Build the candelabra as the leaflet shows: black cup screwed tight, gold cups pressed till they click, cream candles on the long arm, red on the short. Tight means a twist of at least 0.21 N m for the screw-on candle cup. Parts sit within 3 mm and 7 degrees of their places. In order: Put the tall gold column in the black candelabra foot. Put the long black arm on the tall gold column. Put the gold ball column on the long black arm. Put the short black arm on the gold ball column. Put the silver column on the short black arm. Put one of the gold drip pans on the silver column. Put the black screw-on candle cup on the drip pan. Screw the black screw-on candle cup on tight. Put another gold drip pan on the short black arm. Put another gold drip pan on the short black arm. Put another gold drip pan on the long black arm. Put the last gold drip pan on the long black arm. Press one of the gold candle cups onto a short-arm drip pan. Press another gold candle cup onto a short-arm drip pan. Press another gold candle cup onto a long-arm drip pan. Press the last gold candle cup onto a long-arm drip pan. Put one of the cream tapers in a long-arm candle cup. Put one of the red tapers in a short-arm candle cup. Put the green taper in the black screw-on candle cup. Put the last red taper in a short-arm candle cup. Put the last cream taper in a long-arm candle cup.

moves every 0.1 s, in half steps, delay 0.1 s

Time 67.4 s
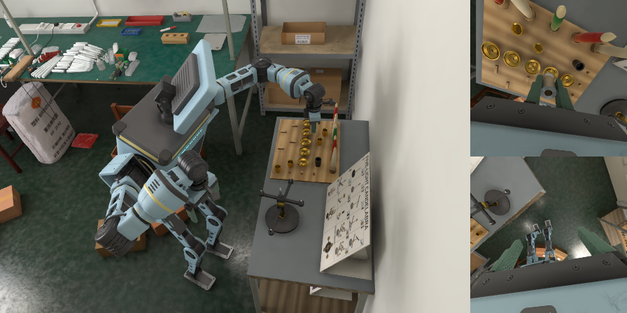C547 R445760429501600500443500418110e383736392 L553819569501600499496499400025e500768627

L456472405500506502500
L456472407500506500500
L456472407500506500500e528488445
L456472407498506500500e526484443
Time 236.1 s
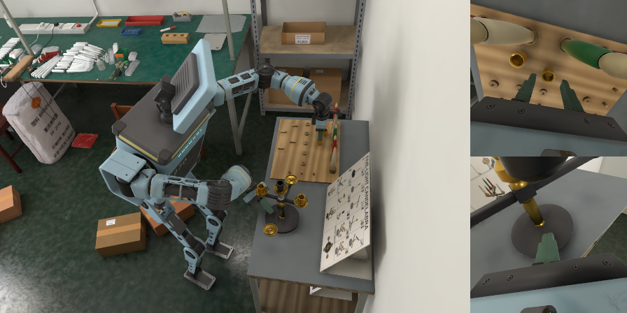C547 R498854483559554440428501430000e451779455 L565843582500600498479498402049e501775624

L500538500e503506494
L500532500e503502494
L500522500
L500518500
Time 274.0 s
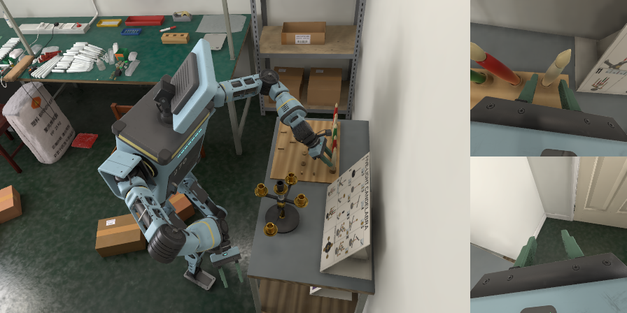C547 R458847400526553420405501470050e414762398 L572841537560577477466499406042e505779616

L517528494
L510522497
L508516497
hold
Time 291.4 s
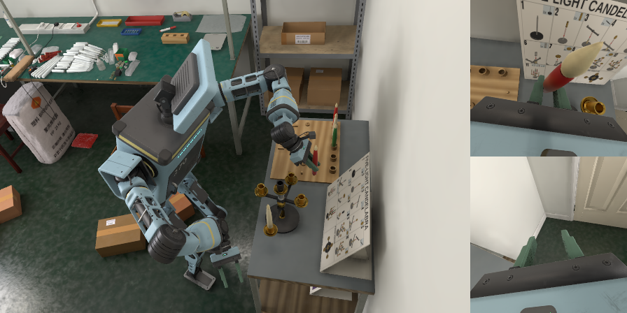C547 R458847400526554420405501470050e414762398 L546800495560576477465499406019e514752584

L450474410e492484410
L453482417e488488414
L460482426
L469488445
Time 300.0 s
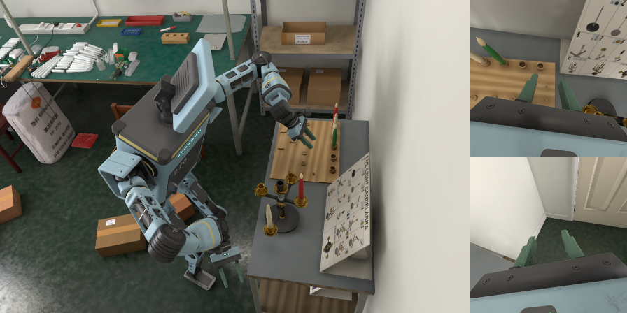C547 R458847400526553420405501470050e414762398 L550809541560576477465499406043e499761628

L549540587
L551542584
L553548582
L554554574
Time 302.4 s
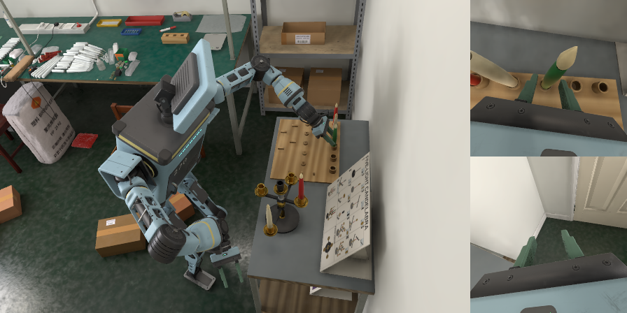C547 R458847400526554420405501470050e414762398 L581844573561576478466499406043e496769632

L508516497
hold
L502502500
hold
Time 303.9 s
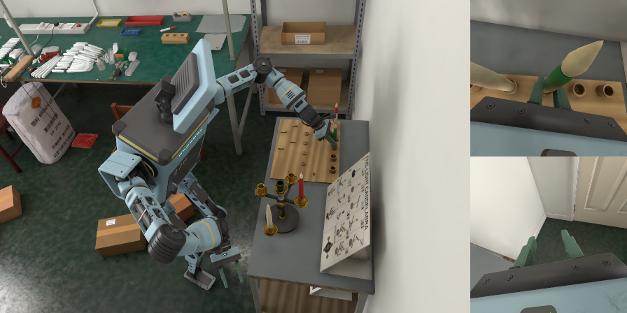C547 R458847400526553420405501470050e414762398 L583846572561576478467499406018e497770630

L500452500
L498454498
L497456494
L488446484500502500500
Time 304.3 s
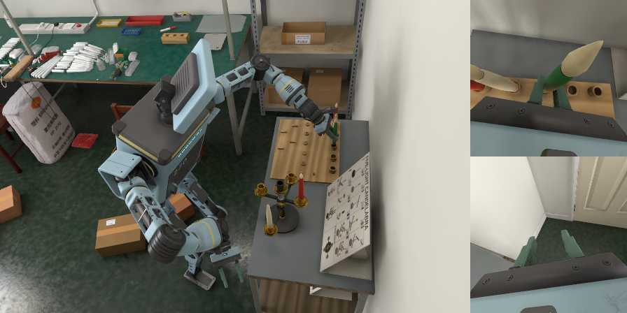C547 R458847400526553420405501470050e414762398 L583837572561576478467499406019e495768632

L481434473
L469428457
L459428444500502500500e500478500
L453432433
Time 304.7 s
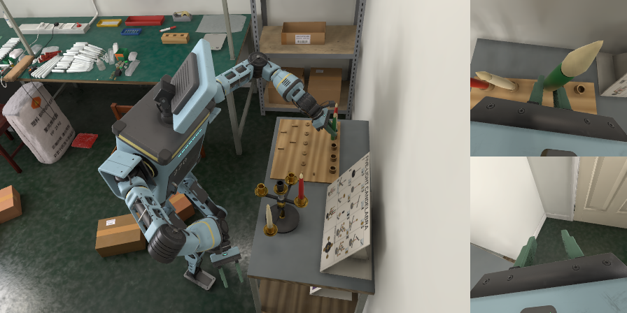C547 R458847400526553420405501470050e414762398 L579824566561576477466499406019e494765634

L449440428500502502500
L446450424
L444452424500502500500
L444454422500504500500
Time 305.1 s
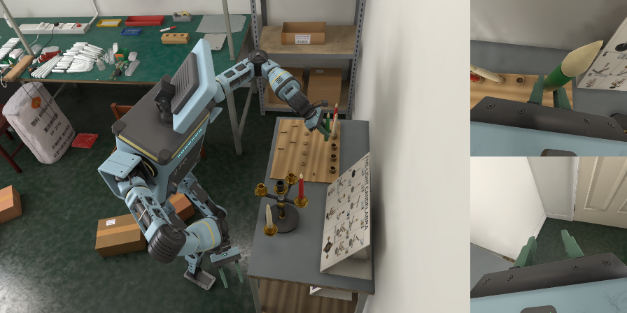C547 R458847400526553420405501470050e414762398 L569811553561576476464499407019e496761631

L442456421e526470461
L442460421500502500500
L442464419500502500500
L440468419500504500500
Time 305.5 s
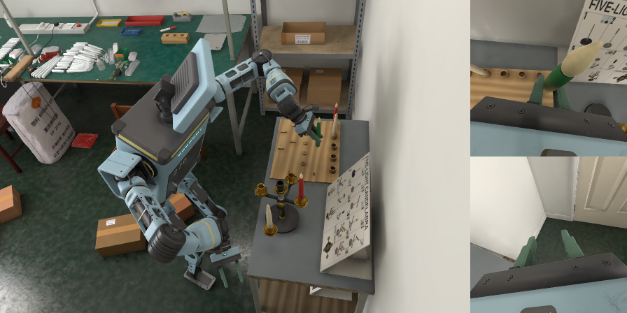C547 R458847400526553420405501470050e414762398 L556802537560576475463499407019e502755623

L440466419
L438466419500502500500e526466425
L438468419500504500500e521460420
L441468417
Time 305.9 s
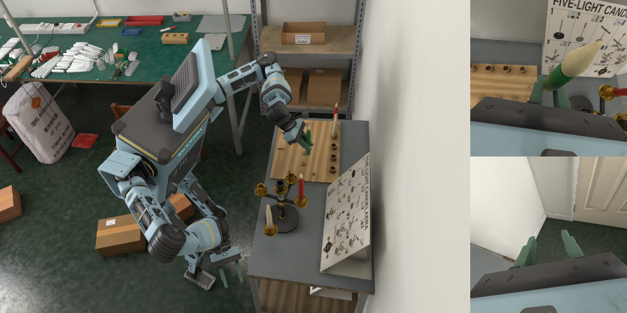C547 R458847400526553420405501470050e414762398 L543794519560576474461499408019e508750608

L441466417500502502500
L440470419500502502500
L440468419500502500500
L440470419500502500500
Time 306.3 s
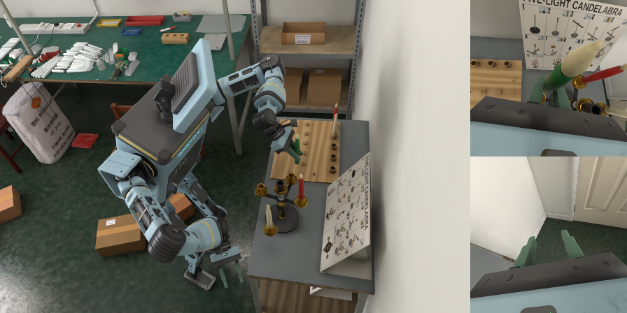C547 R458847400526553420405501470050e414762398 L528787499559576473459499409019e511742590

L441472417
L446476426500502500500e485472415
L452482437e483476429
L466490455
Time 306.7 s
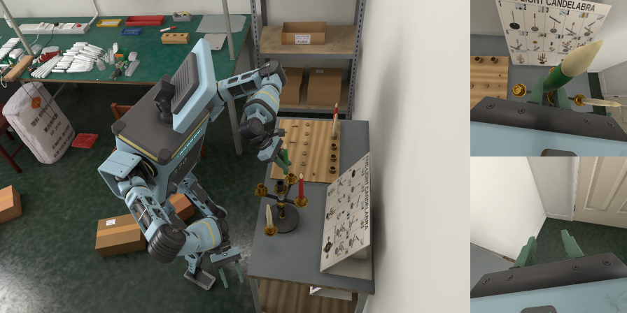C547 R458847399526553420405501470050e414762398 L516781482559576473458500409019e510737570

L479498473498502500500
L491510489
L498520498
L500514500
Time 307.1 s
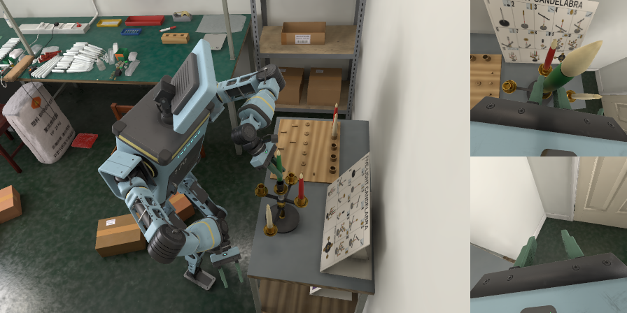C547 R458847399526553420405501470050e414762398 L510780475558576472457499410019e508735562

hold
L500500500
hold
hold
L502500500502500500500
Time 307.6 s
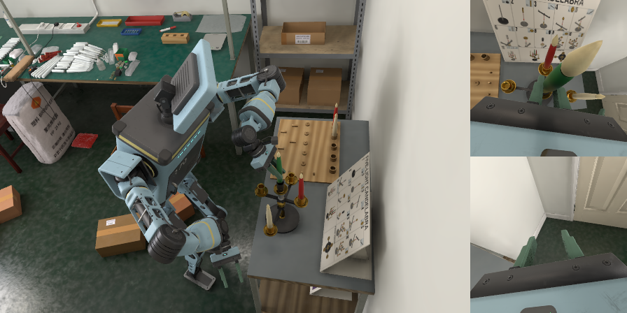C547 R458847400526553420405501470050e414762398 L510782475558576472457499410019e508736562

L502502500
L500506500
L500508500
L500510500
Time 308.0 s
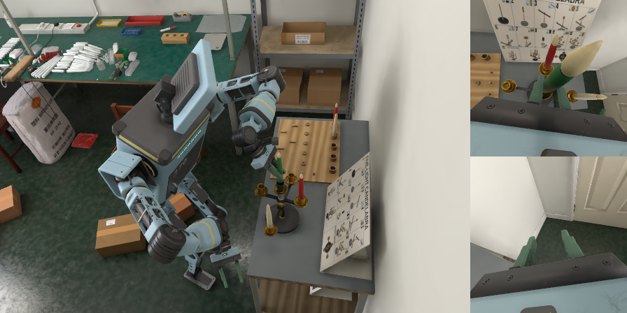C547 R458847400526553420405501470050e414762398 L511783475558576473457500410019e508737562

L500510500
L500510500
L500510500
L500510500
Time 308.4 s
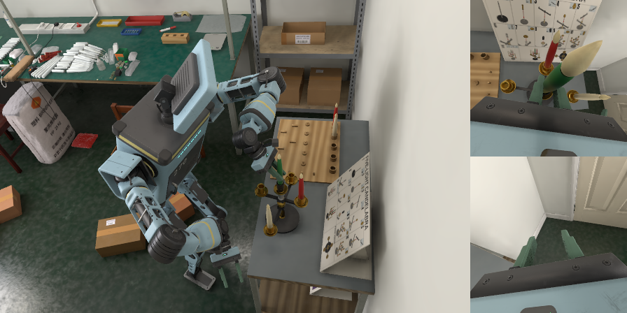C547 R458847400526553420405501470050e414762398 L511785475558576472457500410019e508738562

L500510500
L500510500
L500510500
L500510500
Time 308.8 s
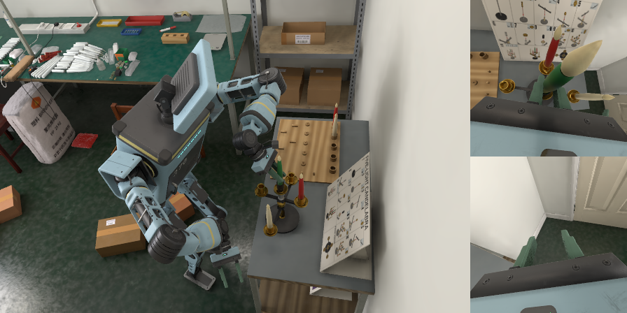C547 R458847400526553420405501470050e414762398 L511787475558576472457500410019e509739561

L500512500
L500510500
L500510500
L500510500
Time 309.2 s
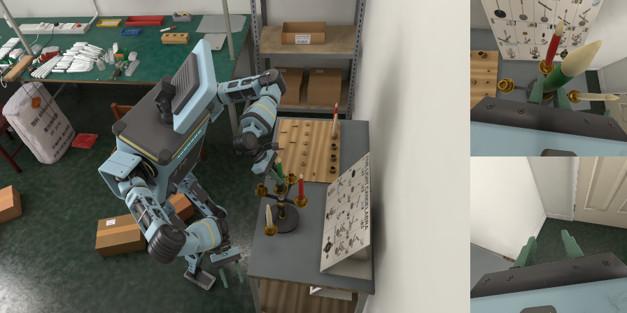C547 R458847400526553420405501470050e414762398 L511790475558577472457500410019e509740561

L500508500
L500504500
hold
hold
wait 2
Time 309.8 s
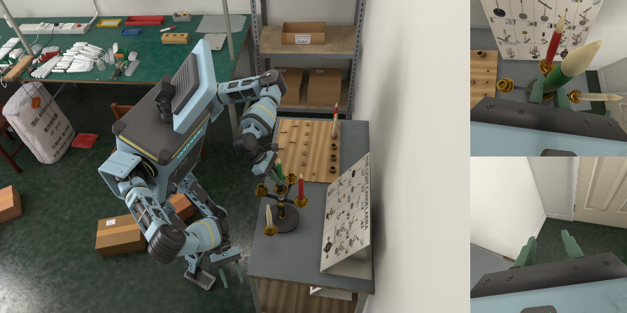C547 R458847400526553420405501470050e414762398 L511791475558576472457500410019e509741561

hold
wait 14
L500502500500500500517
hold
hold
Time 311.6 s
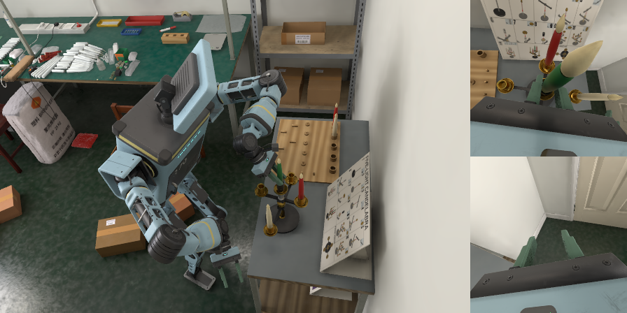C547 R458847400526553420405501470050e414762398 L511791475559576472457500410031e509741561

hold
L496496501
L487490506
L474480513
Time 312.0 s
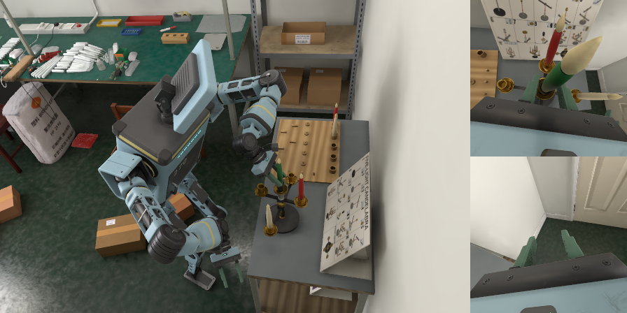C547 R458847400526553420405501470050e414762398 L510791476558576472457500410036e509741561

L459470519500498500500
L454468524
L464476523
L484490528500498500500
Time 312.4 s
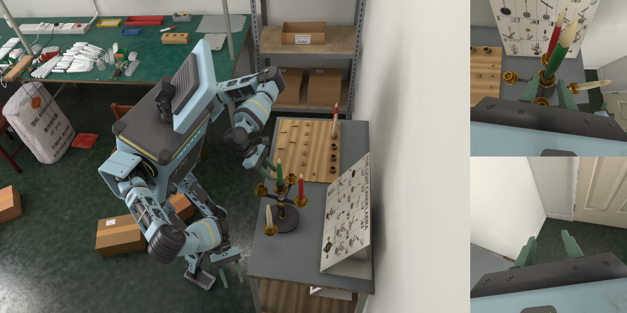C547 R458847399526553420405501470050e414762398 L502785480559576473458500409036e508737561

L507506539
L525516554500496500507
L539524572500494500500e514516575
L545528585500494500500e511516594
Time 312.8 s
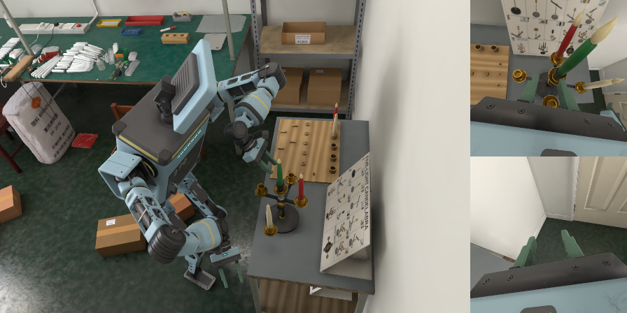C547 R458847399526553420405501470050e414762398 L504786490560576474460500408043e509737569

L548528589500494502500
L548528591500492500500
L548530591502492500500
L546528591502492500500
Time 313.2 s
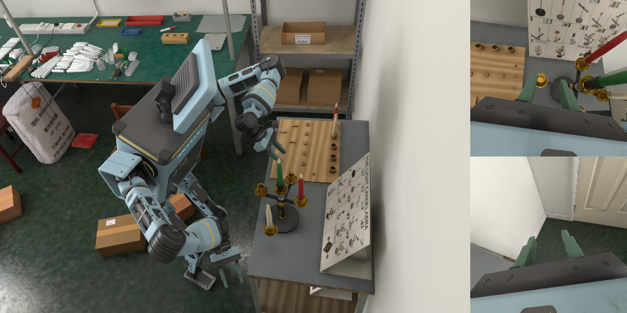C547 R458847400526553420405501470050e414762398 L514793509561576477465500406043e511742590

L548528591500492500500
L548528589500492500500e470532603
L550528590500492500500e461532596
L550528590500490500500e456532589
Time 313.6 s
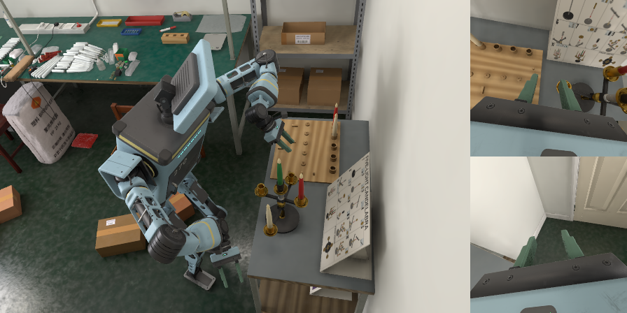C547 R458847400526554420405501470050e414762398 L525799529561576480470500405043e506750612

L551528588500490500500
L553532588500492500500
L553534588500492500500
L555532586500490500500
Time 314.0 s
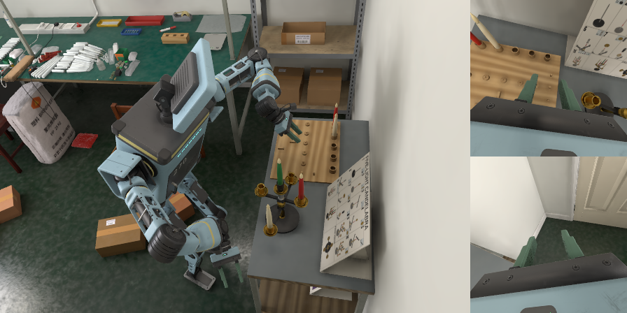C547 R458847400526554420405501470050e414762398 L536805548563576484476499403043e496757631

L555532584500490500500
L555534584500492500500
L555534582500492500500
L557534583500492500500
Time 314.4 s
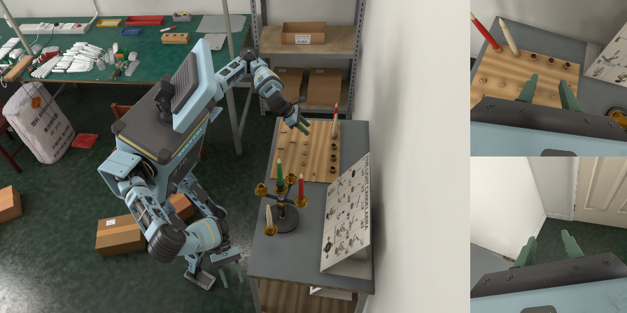C547 R458847400526553420405501470050e414762398 L549813566563576488483499402043e485763643

L560536581500492498500
L558536579500494498500
L558538579500494500500
L560538579500494500500
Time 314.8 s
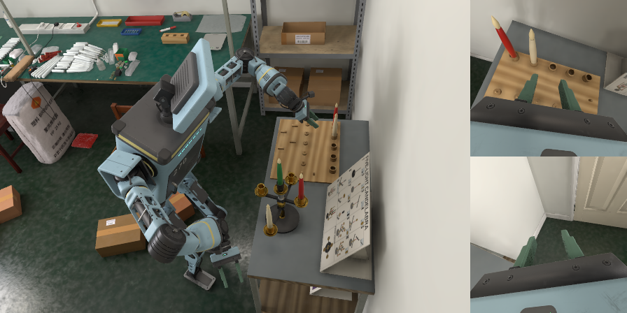C547 R458847400526553420405501470050e414762398 L561820583564576491488499401043e479766647

L560538579500494500500
L560540577
L561542573
L556538564
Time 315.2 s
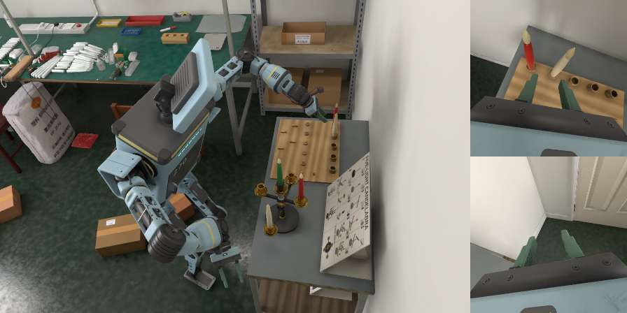C547 R458847400526553420405501470050e414762398 L575829600564576493491498400043e478767648

L544532548
L532526533
L518518517
L509512505
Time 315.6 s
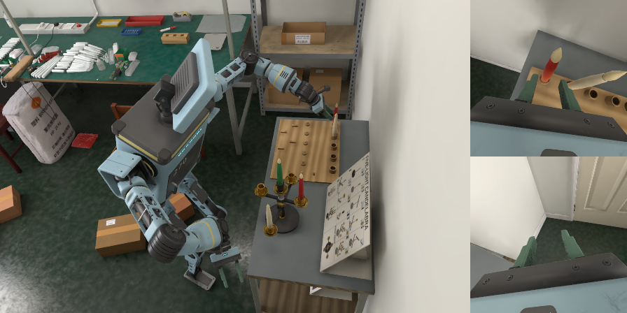C547 R458847400526553420405501470050e414762398 L584836610565576493491498400043e482767645

hold
hold
hold
L504506501500498500500
L510516499
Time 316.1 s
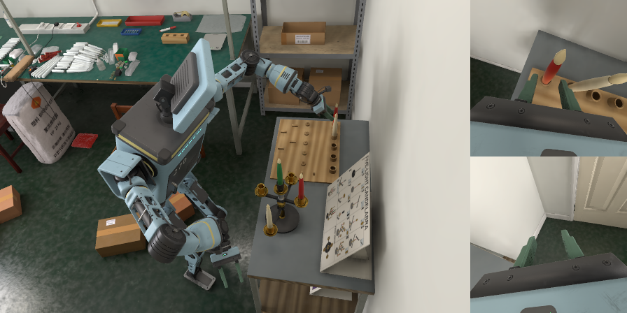C547 R458847400526553420405501470050e414762398 L585837610565576493491499400043e483767644

L516528498
L520534499
L520534499
L516528498
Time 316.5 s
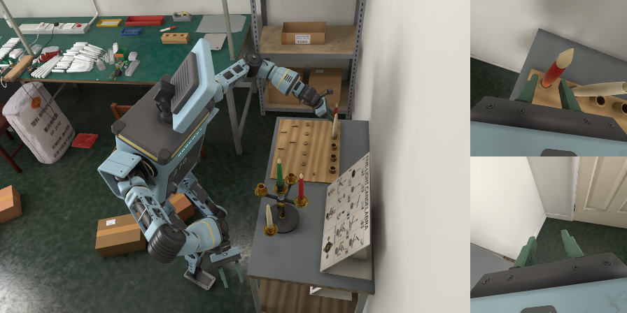C547 R458847400526553420405501470050e414762398 L588842610565576494492499400043e487769641

L512520498
L508514499
L504508499
hold
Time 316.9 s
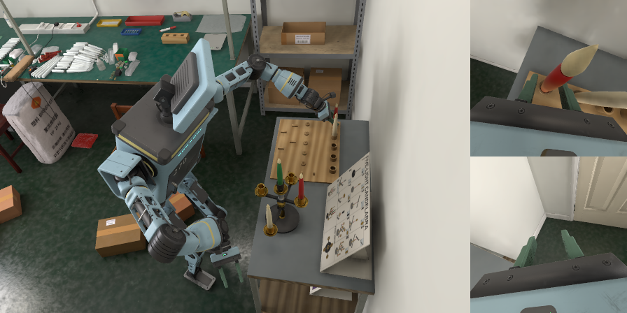C547 R458847400526553420405501470050e414762398 L591847609565576494492498400043e491770637

hold
hold
L500500502502500500471
hold
hold
